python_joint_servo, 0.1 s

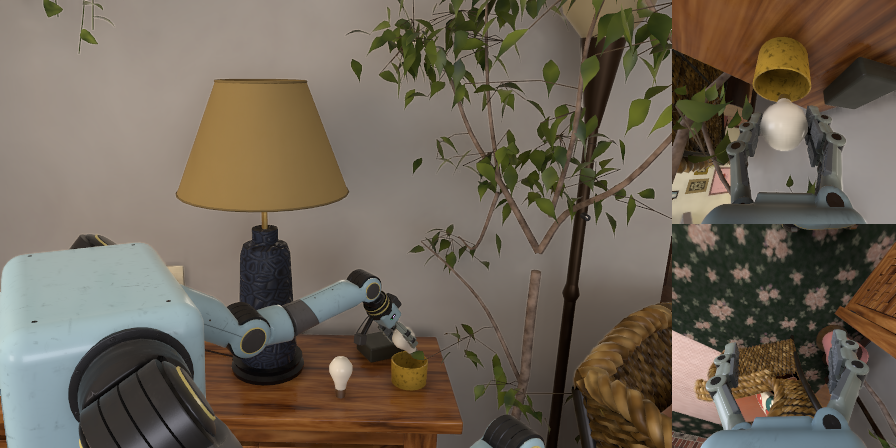R joints 29 0 86 0 -115 0, 514 -241 60, -1 0 -100, 0 100 0, 104. L joints 51 11 50 6 -62 3, 758 370 127, 61 10 -78, -16 99 -1, 55. Torso joints 493. Camera -44 -745 812, 46 85 -27, 88 -47 1
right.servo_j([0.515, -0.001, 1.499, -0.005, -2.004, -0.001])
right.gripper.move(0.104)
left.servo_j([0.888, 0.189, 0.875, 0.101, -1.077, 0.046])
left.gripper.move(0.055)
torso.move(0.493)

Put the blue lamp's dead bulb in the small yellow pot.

left.servo_j([0.911, 0.185, 0.793, 0.096, -1.050, 0.037])
left.gripper.move(0.049)
